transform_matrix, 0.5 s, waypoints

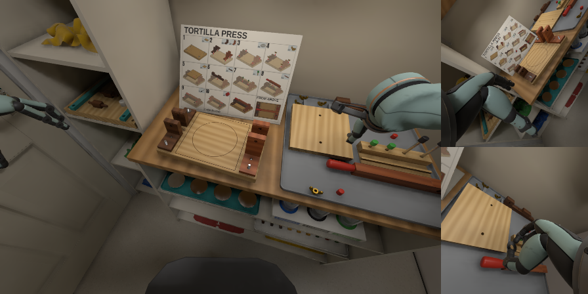R 453 -345 141, 0 -1 -100, 73 -68 0, 8, tips 15 25 91, 15 54 91, 5 37 54. L 331 325 263, 0 0 -100, -87 50 0, 81, tips 13 10 103, 18 -89 104, 3 -90 105. Base. Camera 144 1 498, 61 1 -79, 1 -100 0
right matrix: 0.682 0.732 -0.002 0.453 0.732 -0.682 -0.009 -0.345 -0.008 0.004 -1.000 0.141; gripper: 0.008; thumb: 0.015 0.025 0.091; index: 0.015 0.054 0.091; middle: 0.005 0.037 0.054
left matrix: -0.499 -0.867 0.001 0.331 -0.867 0.499 0.001 0.325 -0.002 0.000 -1.000 0.263; gripper: 0.081; thumb: 0.013 0.010 0.103; index: 0.018 -0.089 0.104; middle: 0.003 -0.090 0.105
base: 0.000 0.000 0.000

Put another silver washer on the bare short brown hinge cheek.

right matrix: 0.133 0.991 -0.004 0.472 0.991 -0.133 -0.001 -0.147 -0.002 -0.004 -1.000 0.149; gripper: 0.000; thumb: 0.015 0.029 0.089; index: 0.016 0.051 0.090
left matrix: -0.499 -0.867 0.001 0.331 -0.867 0.499 0.002 0.326 -0.002 0.000 -1.000 0.263
